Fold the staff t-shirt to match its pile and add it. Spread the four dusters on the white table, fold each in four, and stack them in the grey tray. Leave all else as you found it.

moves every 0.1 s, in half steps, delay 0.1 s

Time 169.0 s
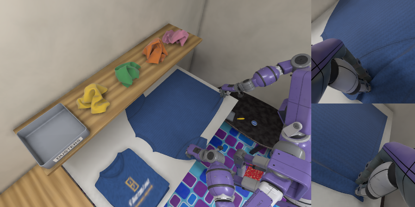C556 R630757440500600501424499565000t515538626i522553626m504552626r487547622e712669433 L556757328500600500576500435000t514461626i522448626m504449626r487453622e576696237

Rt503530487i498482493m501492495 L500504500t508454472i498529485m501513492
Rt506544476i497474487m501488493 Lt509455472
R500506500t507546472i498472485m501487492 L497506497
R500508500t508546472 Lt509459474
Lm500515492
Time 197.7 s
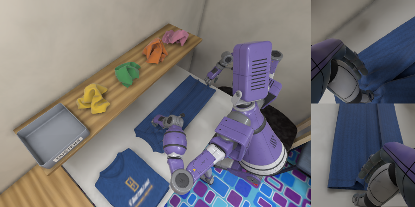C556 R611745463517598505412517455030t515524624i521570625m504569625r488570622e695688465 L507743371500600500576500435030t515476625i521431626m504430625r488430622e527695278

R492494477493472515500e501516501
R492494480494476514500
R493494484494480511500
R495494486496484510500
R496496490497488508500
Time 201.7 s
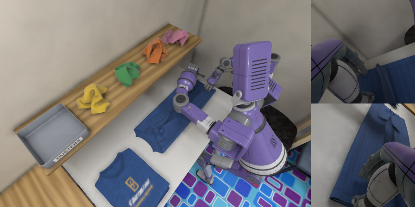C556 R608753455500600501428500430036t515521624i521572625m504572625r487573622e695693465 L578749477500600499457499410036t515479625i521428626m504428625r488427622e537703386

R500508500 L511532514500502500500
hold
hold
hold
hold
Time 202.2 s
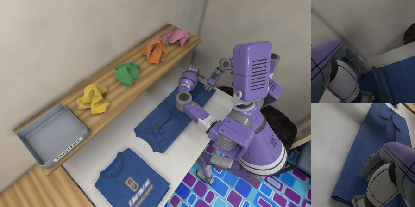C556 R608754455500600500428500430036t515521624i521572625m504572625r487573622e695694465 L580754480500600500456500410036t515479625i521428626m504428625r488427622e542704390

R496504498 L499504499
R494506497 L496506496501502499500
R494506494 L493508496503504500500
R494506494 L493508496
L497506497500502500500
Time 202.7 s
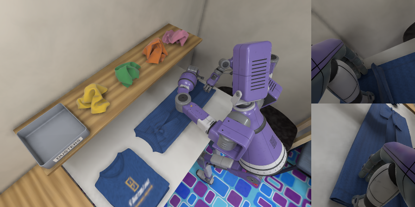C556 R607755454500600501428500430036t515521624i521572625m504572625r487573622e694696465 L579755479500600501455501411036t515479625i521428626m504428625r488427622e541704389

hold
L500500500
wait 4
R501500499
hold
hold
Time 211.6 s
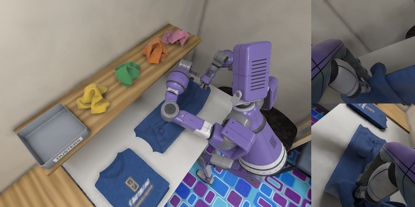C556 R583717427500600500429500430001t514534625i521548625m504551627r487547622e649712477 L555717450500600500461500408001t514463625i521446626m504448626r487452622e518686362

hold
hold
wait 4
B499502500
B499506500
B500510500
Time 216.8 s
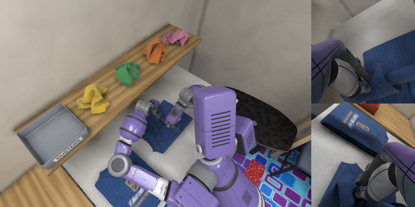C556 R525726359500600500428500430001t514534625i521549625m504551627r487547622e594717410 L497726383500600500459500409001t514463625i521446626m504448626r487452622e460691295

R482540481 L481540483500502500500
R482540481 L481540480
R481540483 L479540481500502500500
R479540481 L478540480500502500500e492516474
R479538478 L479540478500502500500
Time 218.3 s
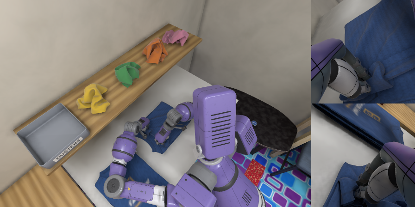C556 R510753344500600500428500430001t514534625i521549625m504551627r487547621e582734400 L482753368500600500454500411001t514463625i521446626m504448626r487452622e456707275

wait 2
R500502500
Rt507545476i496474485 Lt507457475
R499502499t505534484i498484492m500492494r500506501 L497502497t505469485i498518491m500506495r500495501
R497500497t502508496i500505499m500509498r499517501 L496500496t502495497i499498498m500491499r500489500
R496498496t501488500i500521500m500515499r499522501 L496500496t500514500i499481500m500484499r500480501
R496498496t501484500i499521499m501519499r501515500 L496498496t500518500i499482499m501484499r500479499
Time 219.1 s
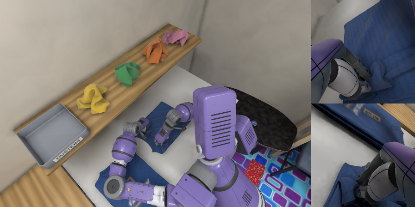C556 R510753343500600500428500430002t514536624i522552626m503554626r487554622e581735400 L482753367500600500454500411002t515462624i523445626m504444625r487448622e455707274

R496498496t501481501i499519499m501516500r501510499 L496498496t500520500i498483499m500486500r501482499
R494498494t501487500i499507500m500507500r501506499 L494498494t500508500i498489498m500494500r501488498
R494498494i500501500 L494498494t500501500i498493499r501495499
R493498493t500499500r500502500 L494498494r500501500
R493496493t500504500 L494496494i501503501r500504501
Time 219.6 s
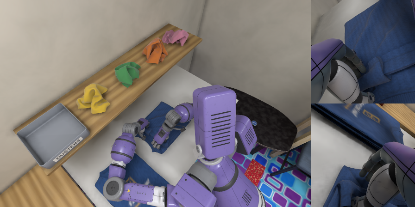C556 R508753342500600500428500430042t515516624i521574625m504573625r488573622e579735399 L480753366500600500454500411040t515480624i520423624m504427625r488423620e455707273

R495494491i500499500 L493494493i501505501
R495492491t500504500 L493492493i501505501
R493490493 L493490493e497488491
R493484493 L493484493
R496478493 L493478493
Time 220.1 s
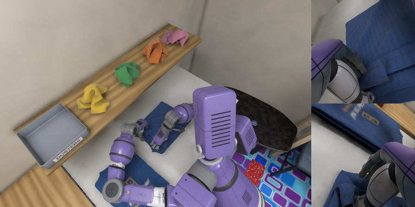C556 R507751340500600500428500430037t516521624i521572625m504573625r488573622e576735399 L479751364500600500454500411036t515479624i521427625m504427625r488427621e455705271

R496472493 L496472493
R496466496 L496466496
R499462499 L499462499
R500464500 L500464500
R500476500 L501476501
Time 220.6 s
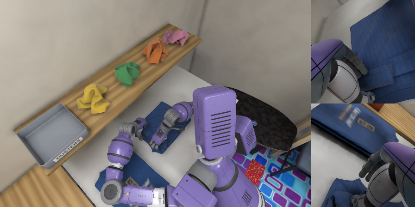C556 R506744339500600500428500430036t516521624i521572625m504573625r488573622e571731399 L478744363500600500454500411036t515479624i521428625m504427625r488427621e454702270

hold
L500498500
hold
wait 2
R499500501
hold
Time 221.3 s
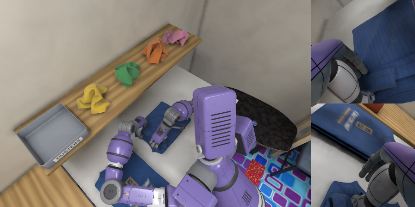C556 R506741339500600500428500430036t516521624i521572625m504573625r488573622e569730399 L478741363500600500454500411036t515479624i521428625m504427625r488427621e454700270

R499500501
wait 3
B499501497
B497502488
B494503474
B490504459
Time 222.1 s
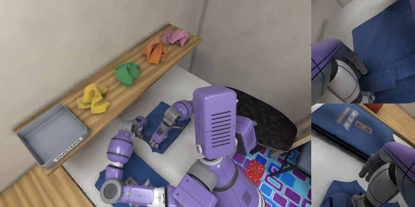C556 R506741339500600500427500431036t516521624i521572625m504573625r488573622e571730399 L479741364500600500453500412036t515479624i521428625m504427625r488427621e454700271

B487506447
B485507437
B483509428
B482509424
B481509421
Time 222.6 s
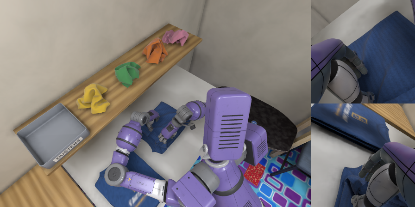C556 R521741346500600500415500447036t516521624i521572625m504573625r488573622e596730392 L499741375500600500437500423036t515479624i521428625m504427625r488427621e456700289

B481509421
B482509425
B484509431
B486507440
B489505451
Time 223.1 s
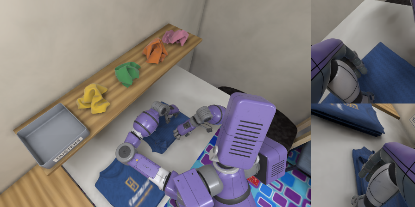C556 R543741349500600500404500472036t516521624i521572625m504573625r488573622e628730373 L530740383500600500418500443036t515479624i521428625m504427625r488427621e466700312

B491504462
B494503477
B498501490
hold
hold
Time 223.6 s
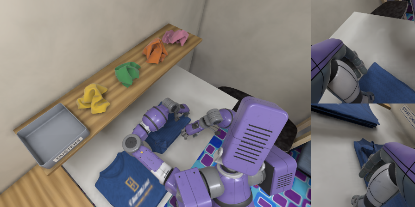C556 R553741349500600500401500483036t516521624i521572625m504573625r488573622e640730363 L543740384500600500412500453036t515479624i521428625m504427625r488427621e471700321

hold
hold
R501500504500508500500 L494500508500498500500
R503500509500516500500 L487500518500496500500
R504498513500526500500 L479500528499494501500
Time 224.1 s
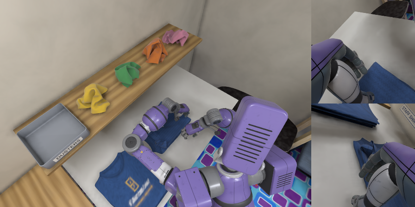C556 R553741350500600500401500485036t516521624i521572625m504573625r488573622e640730363 L543741385500600500412500452036t515479624i521428625m504427625r488427621e471700322

R502498517500534500500 L474502536499492501500
R504498521500540500500 L472502540499492501500
R502498520500538500500 L475502538499492501500
R504498518500538500500 L474502536500492503500
R502500520500538500500 L474502536501492501500
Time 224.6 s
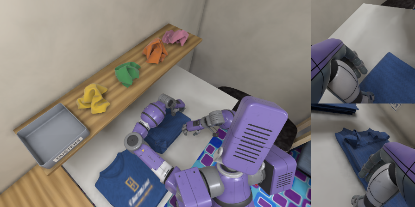C556 R554740354500600500401500514036t516521624i521572625m504573625r487573622e641730363 L537741394499600499415499447036t515479624i521428625m504427625r488427621e474701324

R504500521500540500500 L475502535501492501500
R502500523501540499500 L478502532499490501500
R504500521501538499500 L479500528499490501500
R502498523500538500500 L481500526500490503500e507492507
R502498523500538500500 L481502524501492501500e507490510
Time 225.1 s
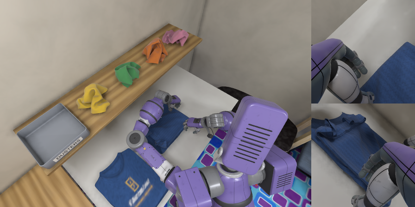C556 R555740360500600500412500548036t516521624i521572625m504573625r487573622e639730363 L531741403498600498420497440036t515479624i521428625m504427625r488427621e476701327

R502500523500538500500 L482502522500492500500
R499502523501538499500e484486510 L485504519499494501500
R501502524499538499500e488472517 L487502518500494503500
R501500527499538499500e491466520 L488502517
R501500527499540499500e490468518 L487502515500496500500
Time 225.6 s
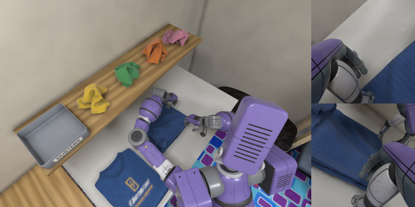C556 R555740366500600499433501574036t516521624i521572625m504573625r487573622e636727365 L526742408497600497424496435036t515479624i521428625m504427625r488427621e478699329

R501500527500540500500e487466515 L487500515500494500500
R501502527499538499500e487466515 L488502514499494501500
R499502528499538499500e484466515 L491502514499496501500
R499502528499538499500e483468514 L491502514499496501500
R499502528499538501500e483470511 L490504512500494500500
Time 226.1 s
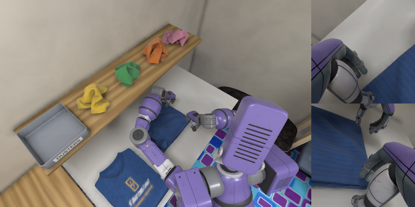C556 R555741373501600498463502593036t516521624i521572625m504573625r487573622e632719369 L523742412497600496426495432036t515479624i521428625m504427625r488427621e480699331

R499502528497538500500e483468511 L488504511501494501500
R499504528499538499500e480468511 L491504511501496501500
R496504528499538499500e476468509 L491502511499496501500
R498504527499540499500e477474508 L491504511499496501500
R497504525500540500500e476474506 L491504511499494501500
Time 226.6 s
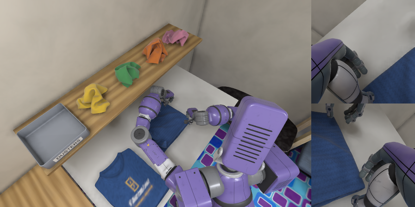C556 R555742380500600496496504600036t516521624i521572625m504573625r487573622e628711372 L521743415496600496429494429036t515479624i521428625m504427625r488427621e481699332

R498506524499538499500e474474505 L491506511
R497506523497538500500e477468505 L493506510500496500500
R497510523499538501500e476472504 L493512510500494500500
R497518520499538501500e477480502 L491518511499494501500
R495526518496538501500e475492499 L493524510499494501500
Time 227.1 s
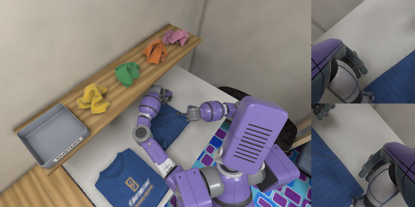C556 R554743386498600495531506595036t516521624i521572625m504573625r487573622e621704374 L519745418496600495433493426036t515479624i521428625m504427625r488427621e483699333

R495530518496536501500e476500498 L493526510499494501500
R497530514499530501500e482504498 L493524507
R497524508499522501500e484502498 L494520506499496501500
R498510504500510500500e493500498
R501504501500504500500e497498500
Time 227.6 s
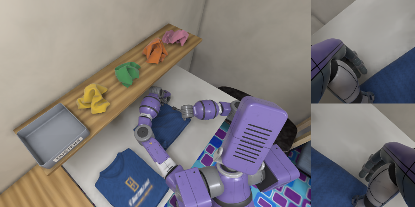C556 R553750390495600493557509582036t516521624i521572625m504573625r487573622e616703373 L517751420495600493436492423036t515479624i521428625m504427625r488427621e485701335

hold
R500500500 L500500500
L500500500
hold
R500502500 L500502500
R500506500e500494500 L499506499
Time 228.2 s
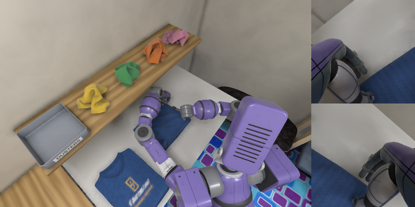C556 R553751390495600493558508581036t516521624i521572625m504573625r487573622e616703373 L517751420495600493437491423036t515479624i521428625m504427625r488427621e485701335

R499510501500502500500e499488501 L500510497501498501500
R499514501e499490501 L499514496501496501500
R499516501e497496500 L499516496
R499512501e497494500 L497512497500498500500
R500508500499502501500e499490501 L499508499500498500500
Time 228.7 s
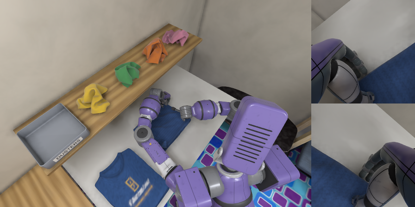C556 R553754390495600493559508580036t516521624i521572625m504573625r487573622e615701373 L517754419494600494438491422036t515479624i521428625m504427625r488427621e484702334

Re501492501
hold
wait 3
R500504500 L500504500
R500506500 L499506499
R500508500 L499508499
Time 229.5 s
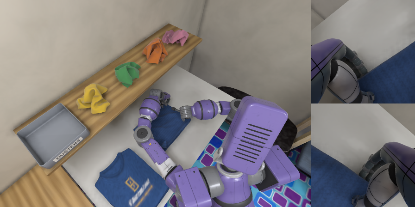C556 R553755390494600493560509580036t516521624i521572625m504573625r487573622e615700374 L516755419494600493439491421036t515479624i521428625m504427625r488427621e484703333

R499508499 L499508499
R499508499 L500510500
R499508499 L500510500
R500508500 L500508500
R500508500t499500500 L499508499
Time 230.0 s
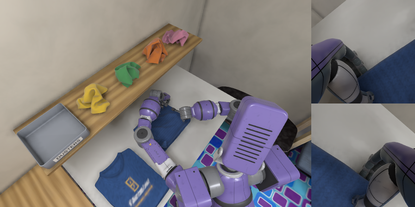C556 R553756390494600493560509580036t515522624i521572625m504573625r487573622e615701373 L516757419494600494439491421036t515478624i521428625m504427625r488427621e484704333

Rt500502500i500499500m500499500r500495500
Rt500506499i500497499m500498499
R500506500t500510498i500494499m500497499r500495500 L500508500t501501501
Rt500509499i500496500
Rt500506499
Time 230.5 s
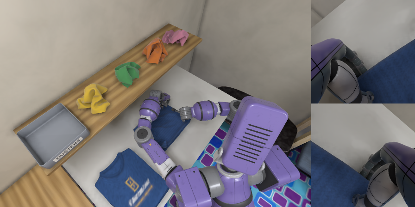C556 R552757390494600492560510580031t515524623i521569624m504571624r488568622e615701373 L516757419494600494439491421035t515478624i521428625m504427625r488427621e484704333

R500506503t500503500r500498500
Rt500501500m500499500r500498500 Lt501502500
Ri500501500r500498500
Rt500500501
Rm500500501
Rt500500501 Lt502502501
Rt501504499i500498500m500498500r500499500 Lt501499500i500502500m500502500r499502500
Rt502518495i500491498m500494498r500498500 Lt501496500i500504500m500504500r499505500
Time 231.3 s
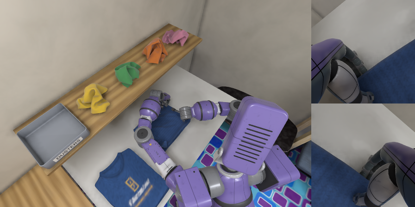C556 R552757390494600492560510580028t515526624i521568625m504569625r488565622e615701373 L516757419494600493439491421036t514479624i521428625m504427625r488427621e484704333

Rt504532488i499482495m500490497 Lt501496500i500505500
R501508501t505540481i499478492m501488496 Lt501496500i500505500m500504500r500505500
Ri499481493m501489497r500497500 L500510500t501496500i500505500m500504500r500505500
Rt503527485i500481492 Lt501495500i500505500m500504500r500505500
Rt503527485m500490497r500496500 Li500505500m500504500r500505500
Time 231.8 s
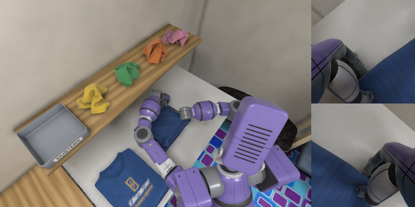C556 R552757390494600493560510580004t517542620i520560623m505561623r488563622e615702373 L516757419494600493439491421028t514477624i521434625m504433625r487434621e484704333

R501508501t503528484i500479491m500489496r500496500 L500508500t501500500i500505500m500504501r500505500
Rt503529484 Li500506500m500504501r500505500
Ri500478492m500489496r500497499 Li500506500m500505500r500505500
Rt504530484 Li500507500m500506500r500505500
Ri504478491m501489495r500497500 Li500507500m500506500r500506500
